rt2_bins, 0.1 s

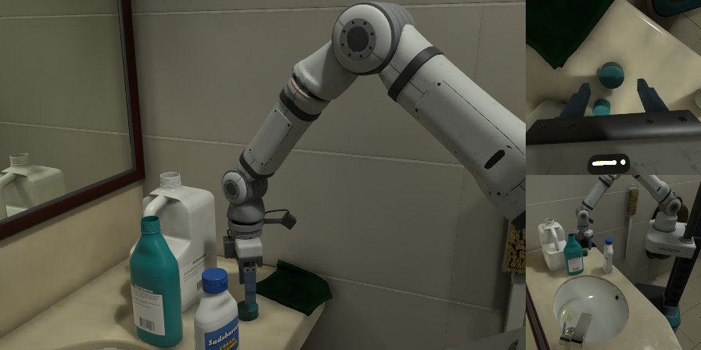R 556 278 67, 0 0 -100, -98 17 0, 70. Camera -281 557 572, 90 -34 -29, -36 -93 -1

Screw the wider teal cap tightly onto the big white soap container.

0 129 128 123 128 128 128 92
